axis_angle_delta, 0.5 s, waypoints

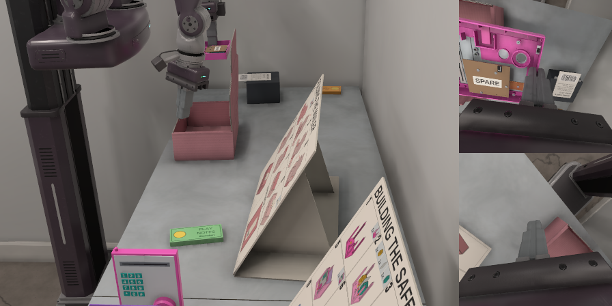R 283 -288 173, -20 0 -98, -79 59 16, 0. L 324 155 236, 2 0 -100, 4 100 0, 1. Base. Camera 491 -1597 666, -7 91 -42, 100 5 -5

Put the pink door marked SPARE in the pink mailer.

right position: 0.1 -0.2 -0.1; rotation: 0.98 0.20 0.04 0.1; gripper: 0.0
left position: -1.0 -18.0 -10.5; rotation: -0.36 0.33 0.87 1.9; gripper: 0.0
base: 0.0 0.0 0.0
